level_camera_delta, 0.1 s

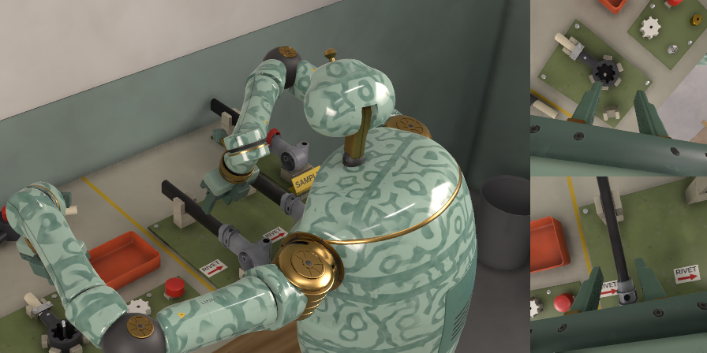R -46 1124 1452, -27 92 30, 75 0 66, 45. L -302 1073 1141, 10 97 24, 92 0 -39, 45. Base. Camera 1249, 3 59 81, 100 -5 0

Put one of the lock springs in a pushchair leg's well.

R500491500500500500500 L500500500
